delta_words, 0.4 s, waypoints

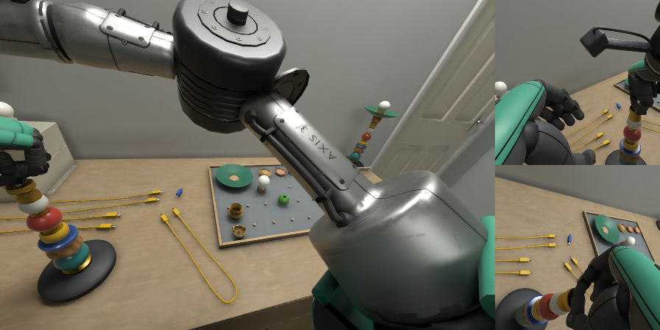R -309 221 202, -2 100 -4, 41 5 91, 0, tips 18 40 106, 19 50 107, 7 44 65, -10 41 58, -21 41 53. L -458 149 125, 58 79 21, -1 26 -97, 39, tips 15 -20 124, 21 -74 125, 4 -74 125, -12 -75 122, -28 -77 109. Base. Head -41 24. Camera 474, 8 55 83, 99 -15 0

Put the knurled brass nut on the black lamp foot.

R right 1 up 6 away 1 ccw 39t501505497i501496498m500501498r500501498l500501498 L right 1 tipaway 0 close 1t500500500i500501500m500500500r500500500l500500500 B500500500 E504499
